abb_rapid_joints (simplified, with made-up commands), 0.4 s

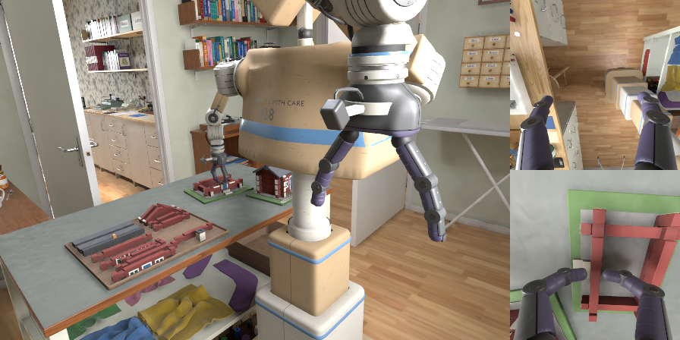R joints 81 136 -146 89 -28 8 142, -155 -605 55, 0 0 -100, -14 -99 0, 20, tips 0 -19 130, 0 18 131. L joints 127 -13 110 84 84 37 -67, 408 391 398, 0 0 -100, 0 -100 0, 126, tips 0 75 146, 0 -74 147. Torso joints 630. Base. Camera 769 570 575, -67 -68 -30, -70 71 -5
T_ROB_R: MoveAbsJ [81.2,135.7,-146.0,88.6,-27.6,7.8,142.1], v10, fine, tool0;
T_ROB_R: g_MoveTo 20.2;
T_ROB_R: Set_thumb [0.0,-18.8,130.0];
T_ROB_R: Set_index [0.0,18.0,131.0];
T_ROB_L: MoveAbsJ [127.2,-12.7,110.0,84.0,83.8,37.0,-66.8], v10, fine, tool0;
T_ROB_L: g_MoveTo 126.1;
T_ROB_L: Set_thumb [0.0,74.5,146.0];
T_ROB_L: Set_index [0.0,-74.1,146.5];
Set_torso [629.9];
Set_base [0.0,0.0,0.0];

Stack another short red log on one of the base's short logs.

T_ROB_R: MoveAbsJ [73.9,132.6,-144.5,103.1,-23.0,-1.0,124.9], v150, fine, tool0;
T_ROB_R: g_MoveTo 21.6;
T_ROB_R: Set_thumb [0.0,-19.5,130.0];
T_ROB_R: Set_index [0.0,18.8,130.9];
Set_base [-0.1,0.0,0.0];
